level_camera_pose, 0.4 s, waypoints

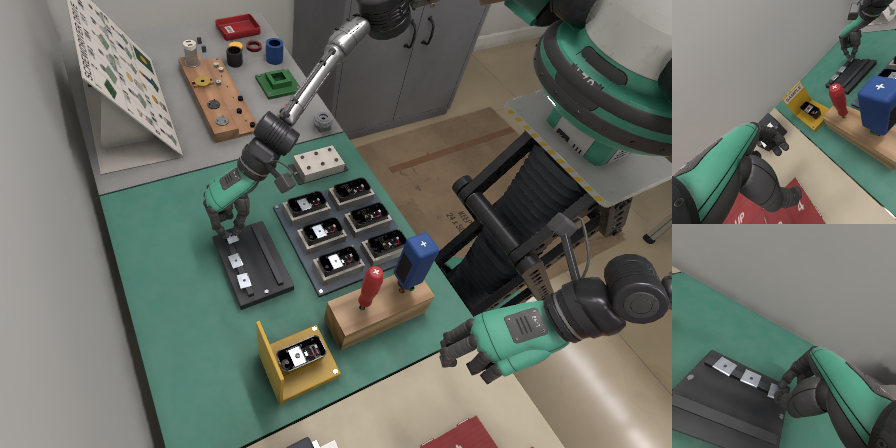R -123 741 514, 5 99 -14, -92 -1 -38, 0, tips 15 39 124, 16 58 126, 6 44 65, -10 41 57, -22 41 52. L 259 586 231, 0 100 3, 98 0 20, 54, tips 15 -12 124, 23 -81 125, 6 -81 126, -10 -40 66, -21 -40 59. Base. Camera 1584, 9 80 59, 99 -11 0
R469685378505599486408499462000t500500500i500500500m500500500r500500500l500500500 L565646308500600503598500520054t500500500i500500500m500500500r500500500l500500500 B500500500

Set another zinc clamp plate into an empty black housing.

R485683388506599486408500461000t501508497i501492497r500501501l500500501 Lt500501500
